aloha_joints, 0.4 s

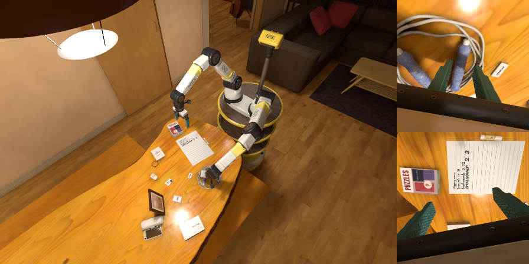R joints -4 29 -7 89 -7 61 0, 633 -199 1020, 0 0 -100, 0 100 0, 110. L joints 22 75 37 48 -25 66 -140, 779 162 795, -2 -37 -93, 63 -72 28, 40. Camera 1167 581 2104, -40 -46 -79, -70 71 -6
[0.389, 1.304, 0.645, 0.836, -0.445, 1.160, -2.438, 0.37, -0.062, 0.509, -0.123, 1.559, -0.114, 1.071, 0.008, 1.00]

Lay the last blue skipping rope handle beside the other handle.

[0.421, 1.115, 0.673, 0.986, -0.404, 1.209, -2.379, 0.37, -0.062, 0.508, -0.124, 1.559, -0.114, 1.070, 0.008, 1.00]
